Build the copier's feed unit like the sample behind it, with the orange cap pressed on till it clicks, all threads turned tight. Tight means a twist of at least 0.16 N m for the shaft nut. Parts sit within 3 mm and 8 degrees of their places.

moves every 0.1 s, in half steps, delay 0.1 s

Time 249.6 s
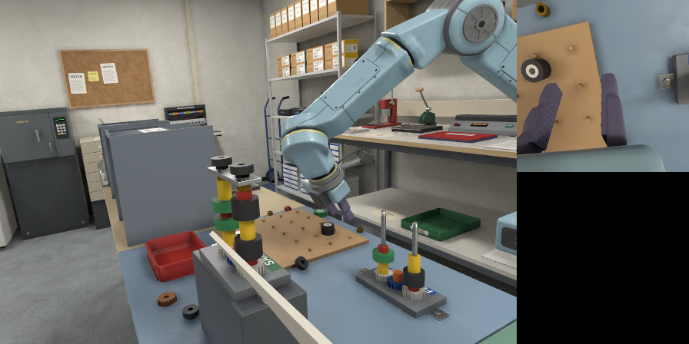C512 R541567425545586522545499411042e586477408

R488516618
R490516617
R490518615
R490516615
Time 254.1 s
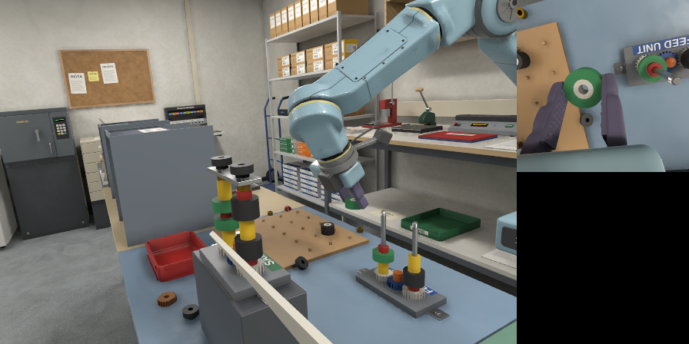C512 R544553399544587522544500410034e593471398

R505470411
R504478434
R503490466500500500500
R501498489
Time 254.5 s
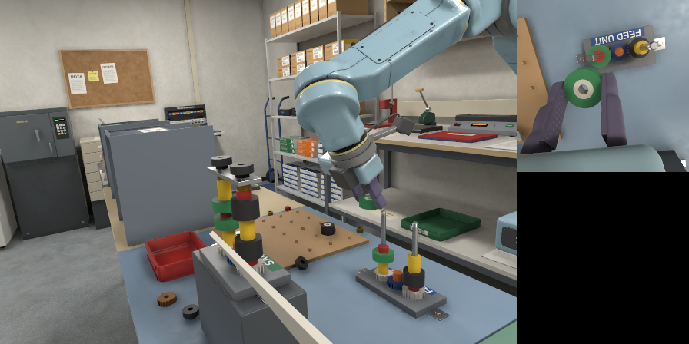C512 R545547381545587522545500410034e595472390

hold
hold
hold
hold
R520506511
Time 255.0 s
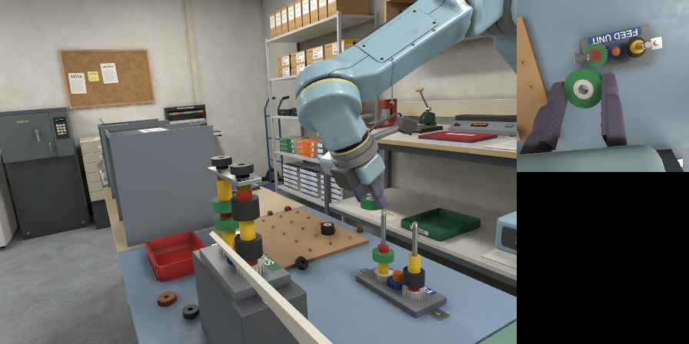C512 R545547381545587522545500410034e595472389

R539510520
R532510516
R514512506
R502514501
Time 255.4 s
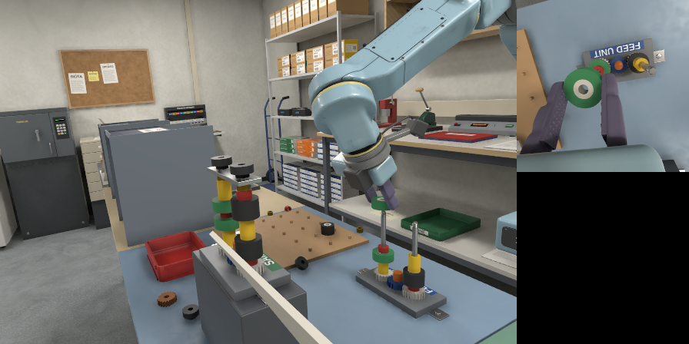C512 R551549384545587522544500410034e599468390

R500514500
R500516500
R500520500
R500530500
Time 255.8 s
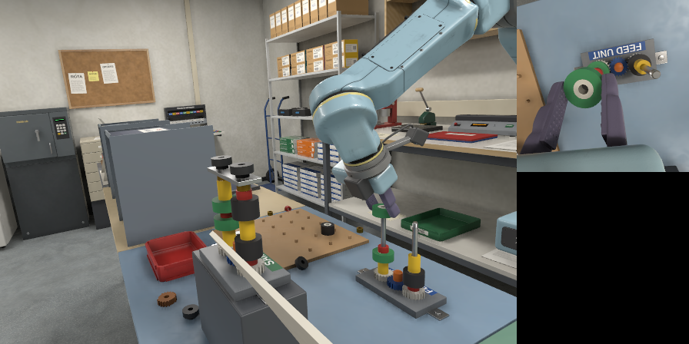C512 R551553384545587523545500410034e598469390

R500544500
R500554500
R500552500
R499538498e490518488
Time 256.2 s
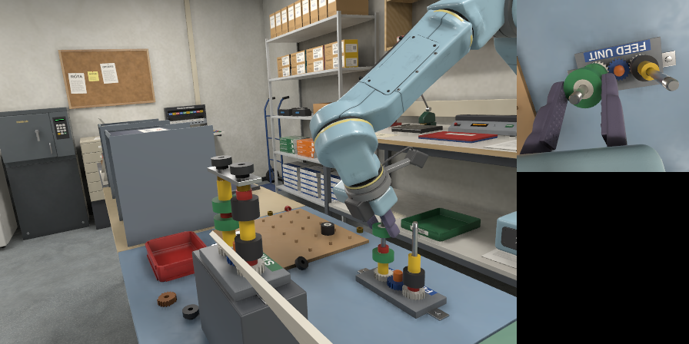C512 R551563384545587523545500411034e594474388

R500522500e495510491
R500510500e499504496
Re499502498
hold
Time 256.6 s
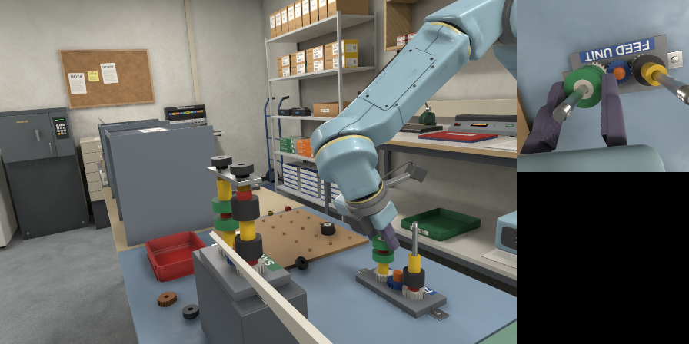C512 R551566384545587523545500410034e594475387

hold
R500500500500500500510
R500500500500500500505
hold
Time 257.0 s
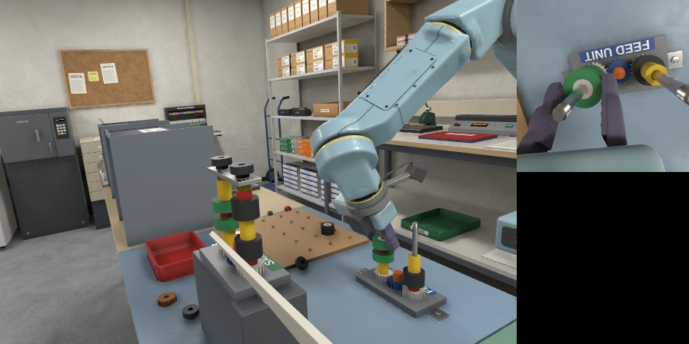C512 R551566384545587523545500410043e594475387

hold
hold
hold
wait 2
R490482493
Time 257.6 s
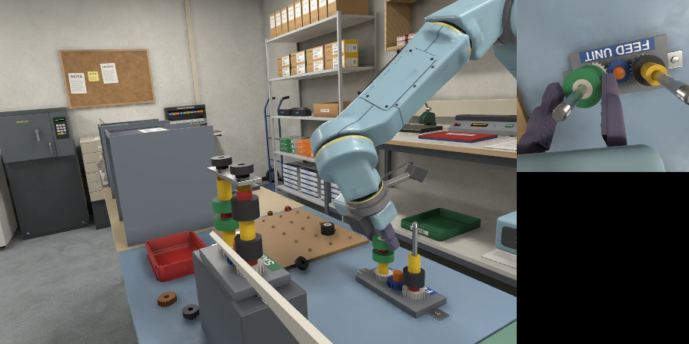C512 R551566384545587523545500410039e594475387

R477468492
R468468518
R465482552500500500497
R467500589
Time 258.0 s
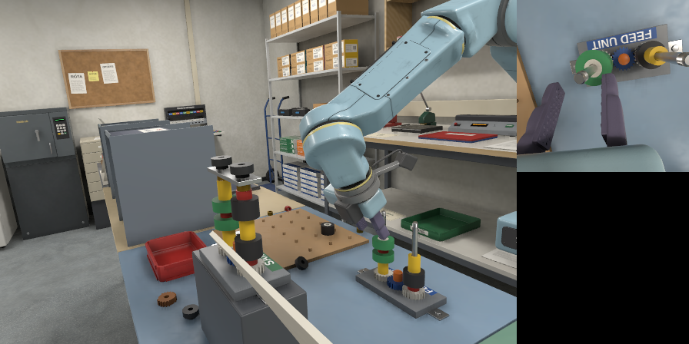C512 R546561386544587523545501411039e593476388

R472518612
R475526622
R475526622
R475526622
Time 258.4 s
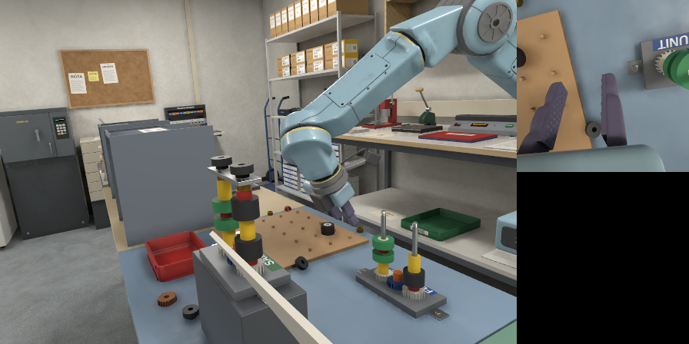C512 R540564410545587522545500410036e587477399

R476524617
R480520597
R486514568
R492508536
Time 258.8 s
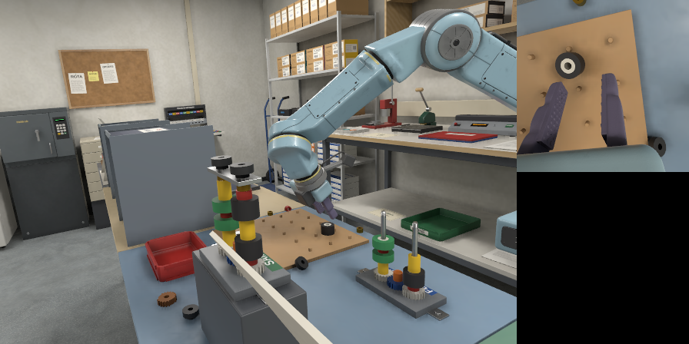C512 R535569433545587522544500410036e582482411

hold
hold
hold
hold
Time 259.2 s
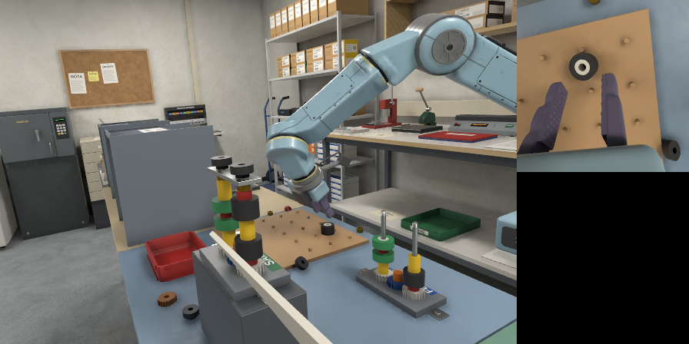C512 R535570436545587522545500411036e581483414

R507516510498500501500
R514534519
R514542519
R509540510
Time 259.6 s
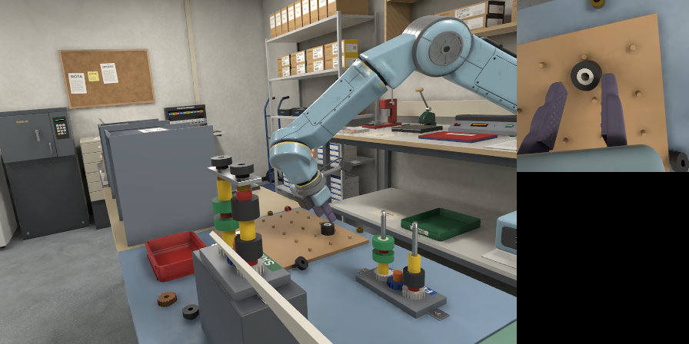C512 R536574438544587522545500411036e580483415

R506532505
R501522502
R500512500
hold
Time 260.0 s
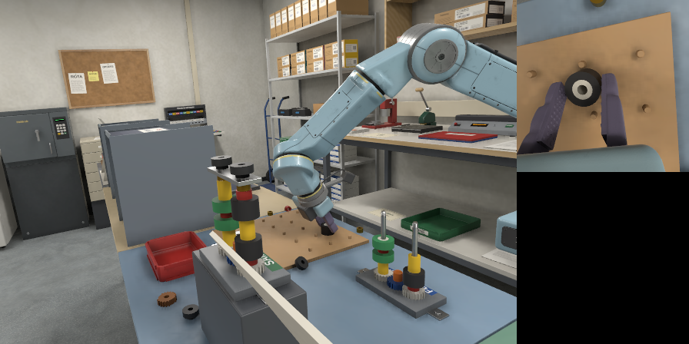C512 R537581439545587522545500411036e578486416

R500500500
hold
R500500500500500500464
hold
hold
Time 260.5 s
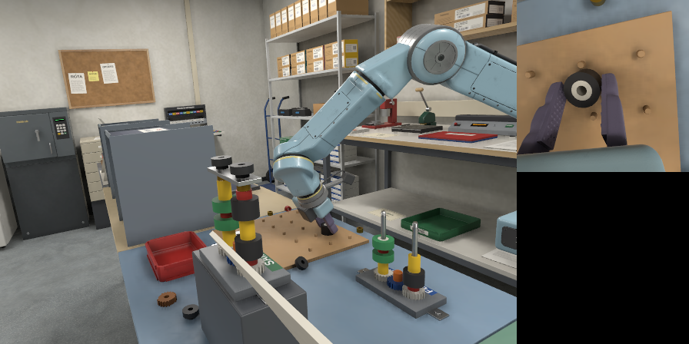C512 R537581439544587522545500411033e578487416

hold
hold
hold
hold
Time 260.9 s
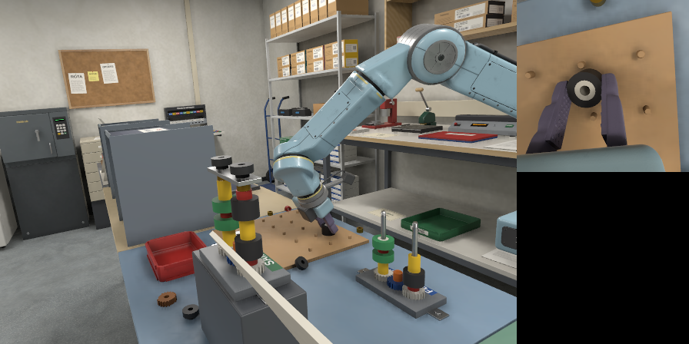C512 R537581439544587522545500411030e578487416

hold
R499476498
R502450491
R509436466
R514432440
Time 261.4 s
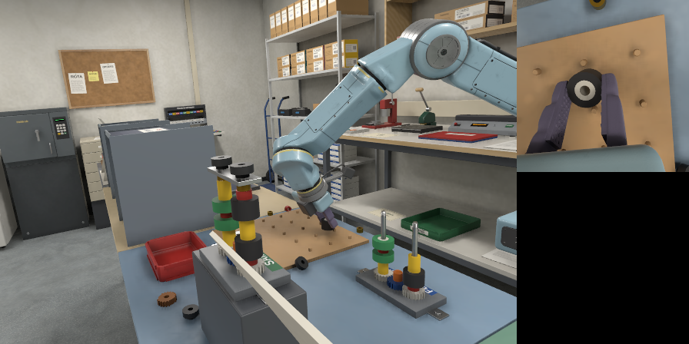C512 R538574438544587522544500410030e582481414

R516426418
R518424411
R519426409
R521428407
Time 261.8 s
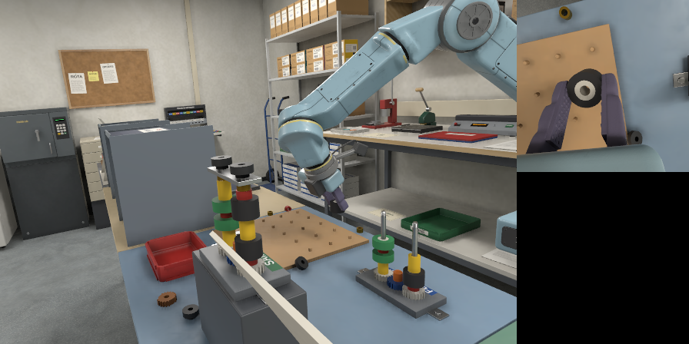C512 R541560423544587522545500411030e588473407

R523438400
R523452393e534484451
R524470389
R525484385
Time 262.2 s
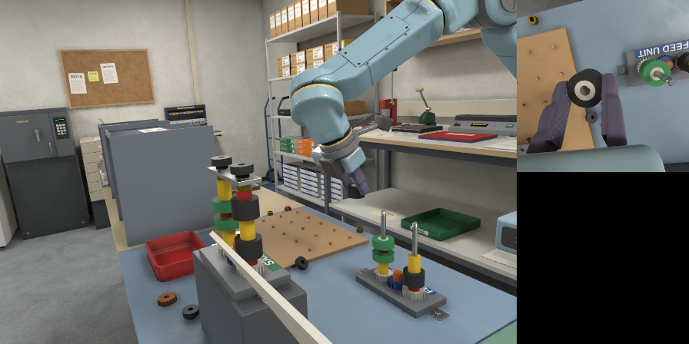C512 R546546398544587522545500411030e598467395

R525496385
R522504388
R519506409
R515504435
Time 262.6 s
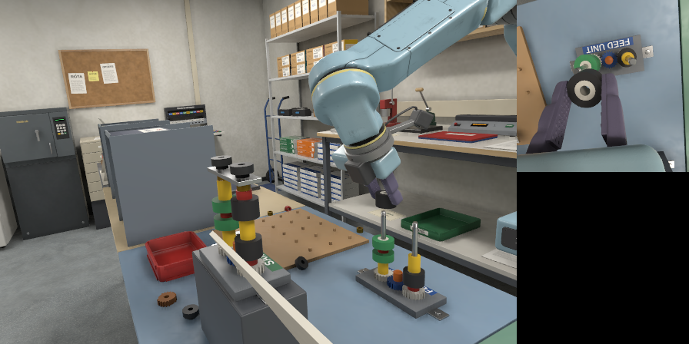C512 R551545374544587522545500411030e600469385

R507502467
hold
hold
hold
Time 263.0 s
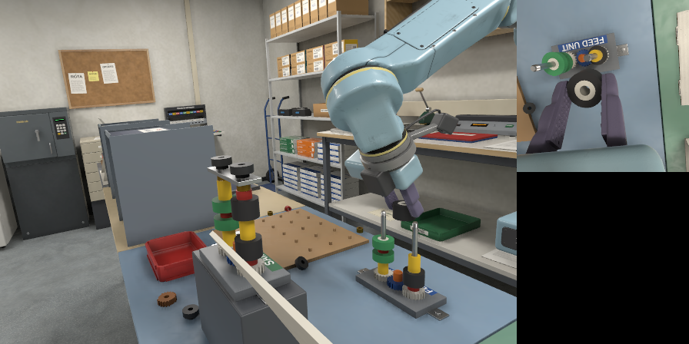C512 R552546367544587522545500411030e600470383

R520504511
R537510519
R532510516498500501500
R514512506
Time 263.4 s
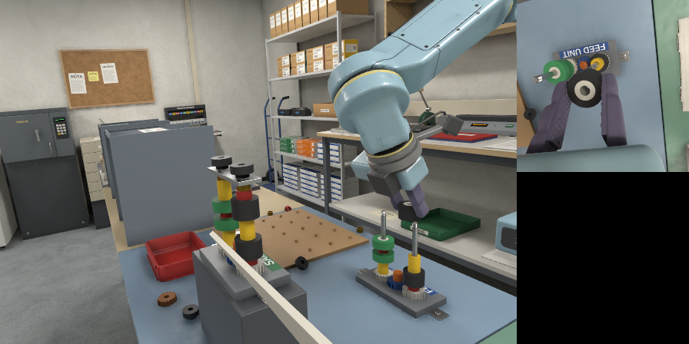C512 R556547370544587522545500410030e603467384

R503512503
R500514500
R498516501
R500518500
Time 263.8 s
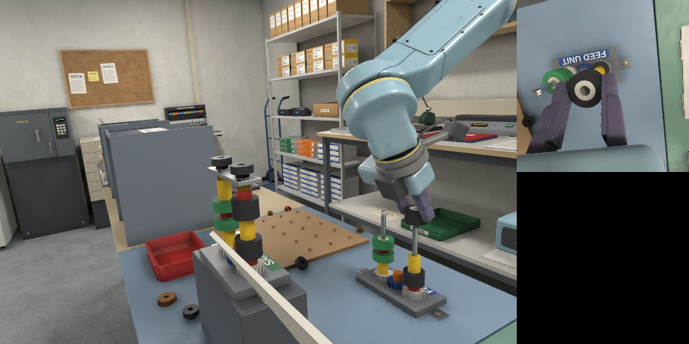C512 R558550370544587521545499410030e603467384

R500526500
R499536498
R500544500
R500544500
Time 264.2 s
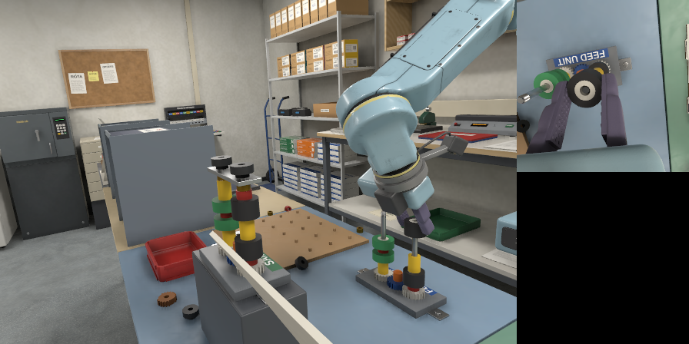C512 R558555370544587521545499411030e602469383

R500534500
R500522500
R500510500
hold
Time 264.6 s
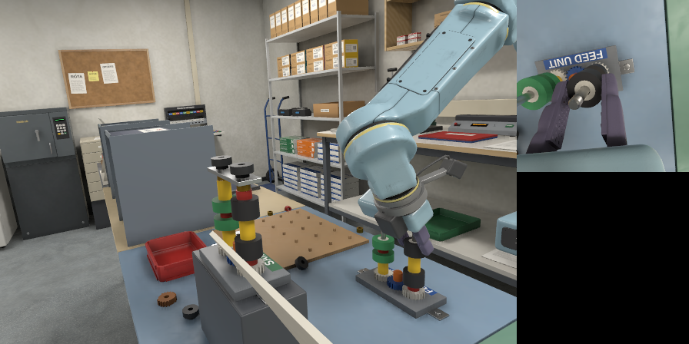C512 R558562370544587521545499410030e599472382

hold
hold
R500500500500500500510
R500500500500500500505
hold
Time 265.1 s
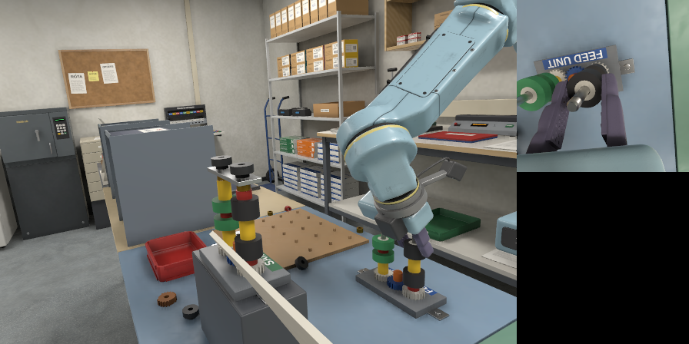C512 R558563370544587521545499410031e599472382

hold
hold
hold
R488482493
R476466490500498500500
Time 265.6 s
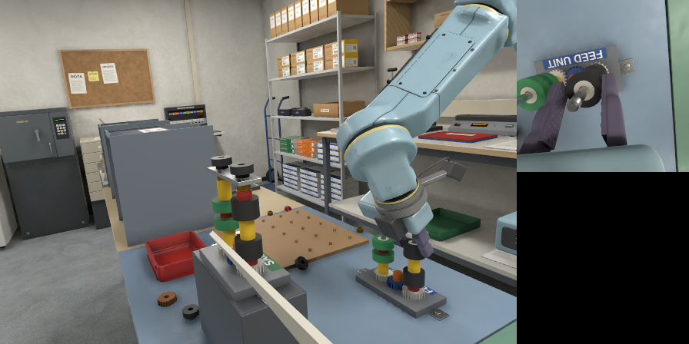C512 R558563370544587521545499410035e599472382

R461466501500486500500
R447474519500470500488
R439490541500454500500
R436504554500444500500
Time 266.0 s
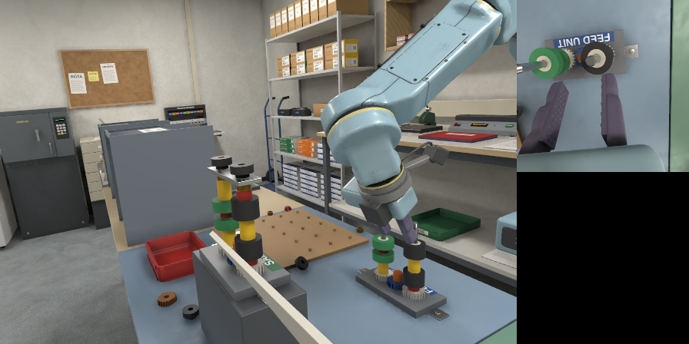C512 R548556372540587528558499419032e596475384

R434512561502440499500
R432514561501438502500
R432514561501436502500
R432514559501436502500
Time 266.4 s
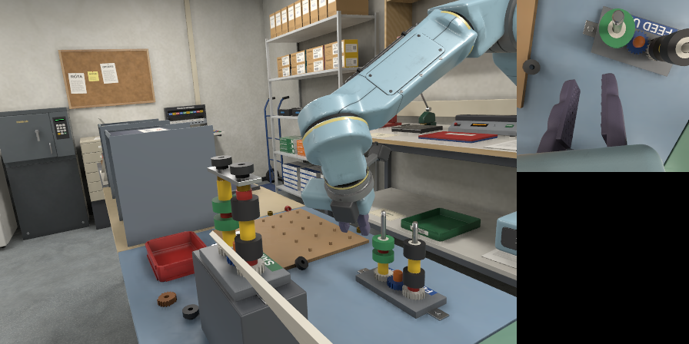C512 R536558383527587541585499447023e592478386

R428514552501438502500
R425514544501438502500
R421516537501438502500
R420518532501438502500
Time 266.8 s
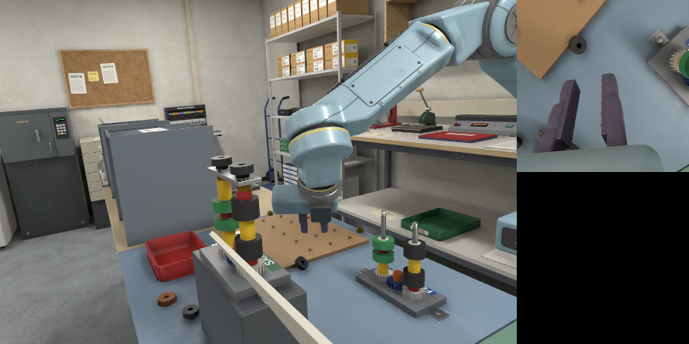C512 R521561395505587549600499491023e588481391

R416518526501438502500
R412520521501438502500
R409522516499438502500
R408520514499438502500
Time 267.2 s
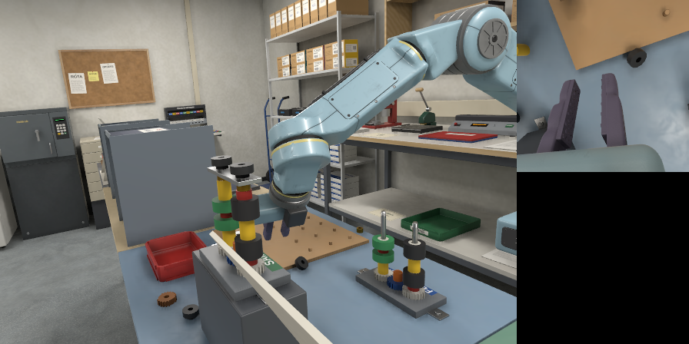C512 R500566401480587546591499541023e581488399

R410518513501438502500
R413518510501442502500
R429516508499452502500
R450512506499466502500
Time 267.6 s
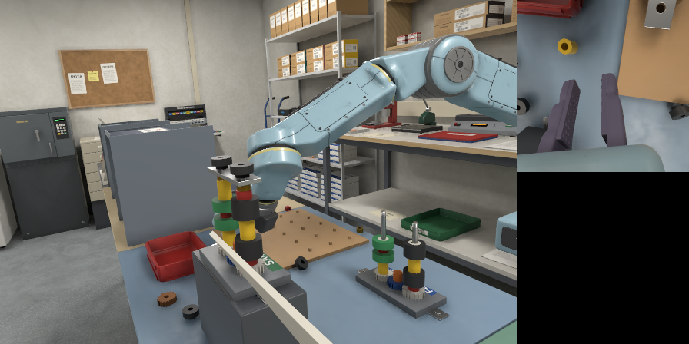C512 R484569404464586535568499573023e576496405

R473504501498482501500
R490502501498494501500
R498500501
hold
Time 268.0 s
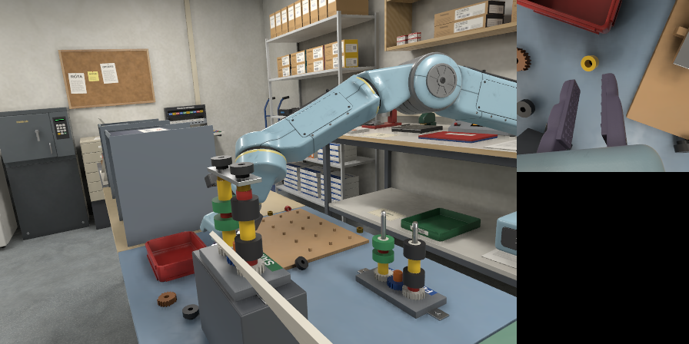C512 R477571405459587528556500583023e573501409

hold
hold
R486516502499492498500
R473534506501486498500
R473546508501488498500
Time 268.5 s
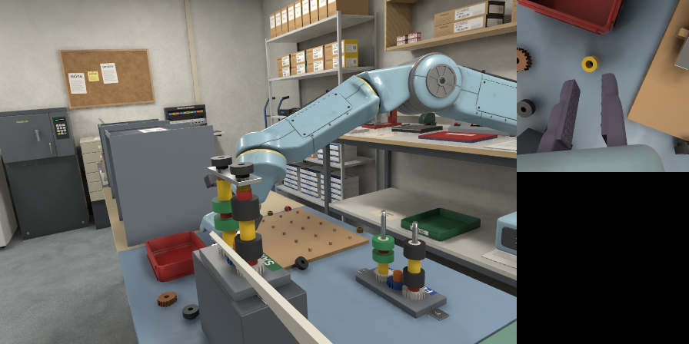C512 R476571405458587527554500584023e573502410

R483540505500492500500
R492532502
R498526501500498500500
R499512498
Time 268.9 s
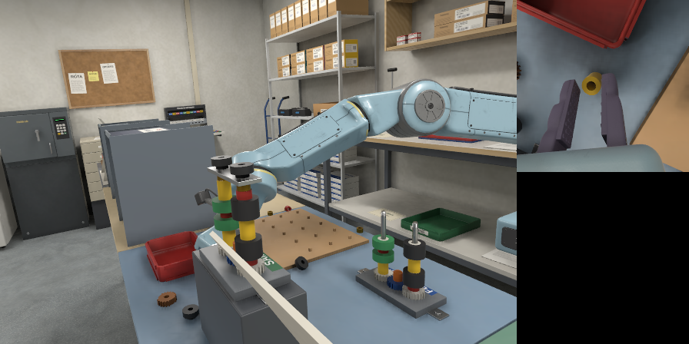C512 R472580406457587524548499588023e570512411

hold
hold
hold
R500500500500500500477
hold
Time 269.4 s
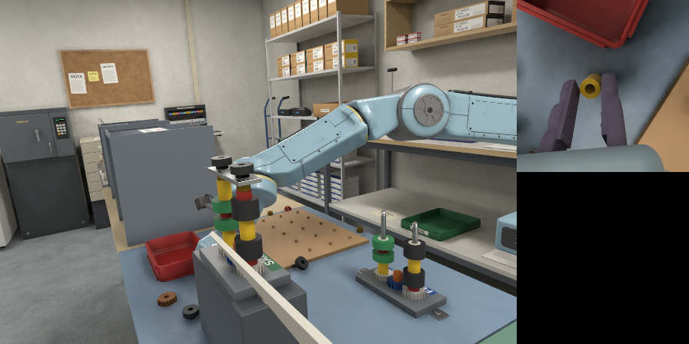C512 R472582406457587524548499588023e569513411

hold
hold
hold
hold
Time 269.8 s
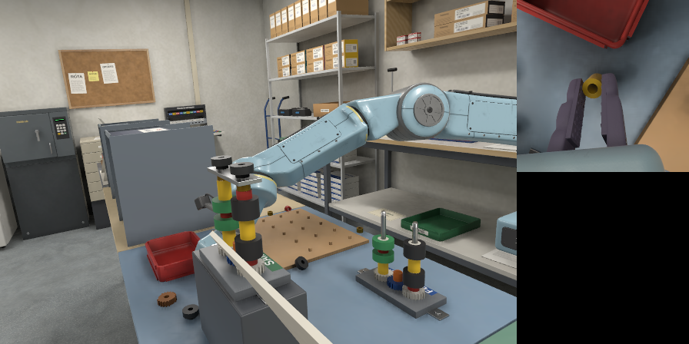C512 R472582406457587524548499588016e569513411

hold
hold
R504476499500502500500
R512452497500508500500
R538440489500524500500
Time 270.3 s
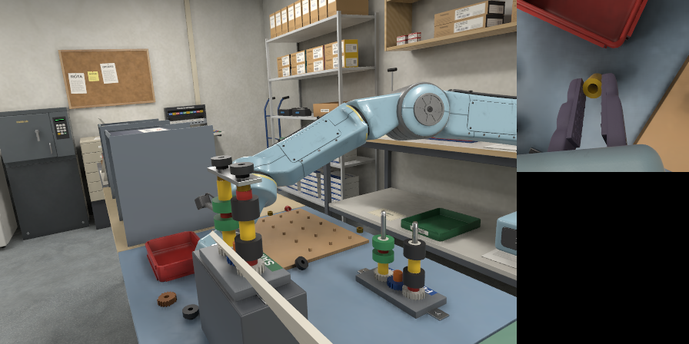C512 R472579406457587525549499587016e570509411

R566444483500540500500
R585444477500552500500
R595444475500560500500
R596444472500562500500
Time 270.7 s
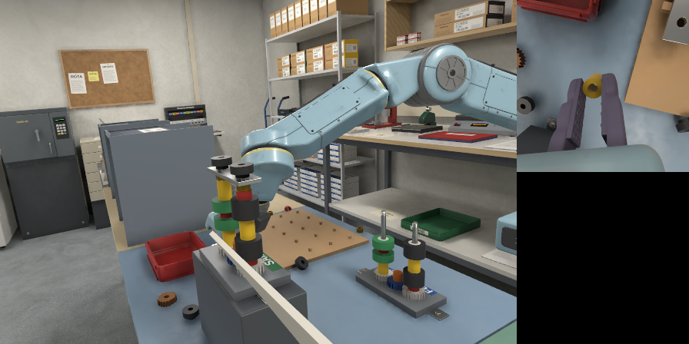C512 R484568403464587534569500572016e576495405

R596442472499562498500
R595444475499560498500
R596444472501562498500
R597446470502562499500
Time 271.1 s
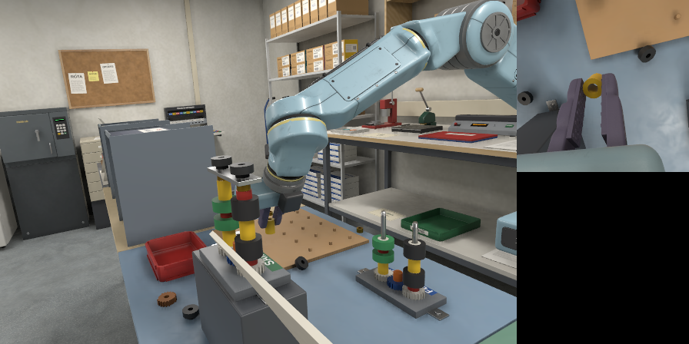C512 R504556397482587546594500535016e586481395

R596454470500562500500
R598464472499562498500
R601474469499562498500
R601486469501560498500
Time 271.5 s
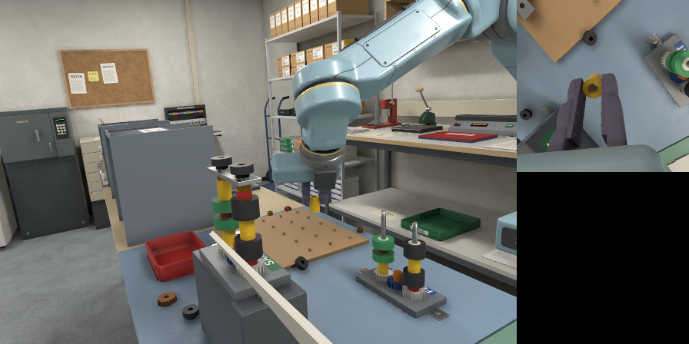C512 R525546391504587549600501490016e595472390

R597494470499558498500
R578502475499548498500
R559504481499534498500
R531504491499518498500
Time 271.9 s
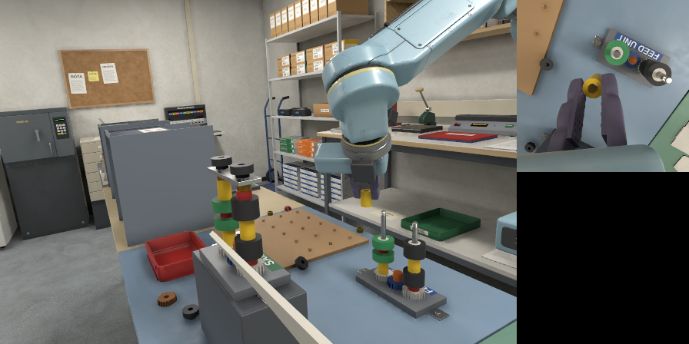C512 R544544385524587543588500452016e602466387

R510500497
R500500500500502500500
hold
hold
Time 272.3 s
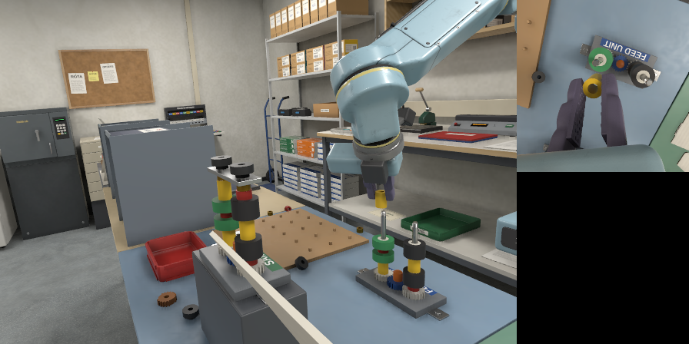C512 R548544383528587541583500445016e604465387

R508506512
R515512525
R514512521
R505512511
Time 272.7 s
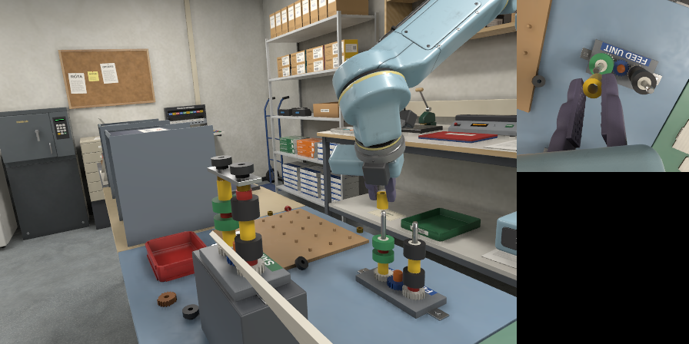C512 R550546387528587541583500445016e605463389

R501514502
R500516500
R499520498
R500524500
